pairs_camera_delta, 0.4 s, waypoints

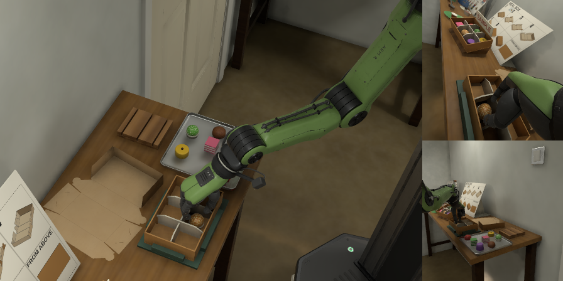R -32 169 1469, -10 63 77, -91 25 -32, 18, tips 15 24 125, 15 70 126, 7 43 74, -10 40 66. Base. Camera 2074, 8 -66 -75

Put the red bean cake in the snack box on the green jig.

position x=+28 y=-62 z=+19 rotation rx=+0.6 ry=+2.6 rz=+4.7 grip=+12 thumb thumb_x=+0 thumb_y=-8 thumb_z=+0 index index_x=+0 index_y=+7 index_z=+0 middle middle_x=+0 middle_y=+0 middle_z=+0 ring ring_x=+0 ring_y=+0 ring_z=+0 | base forward=+0 left=+0 turn_left=+0.0
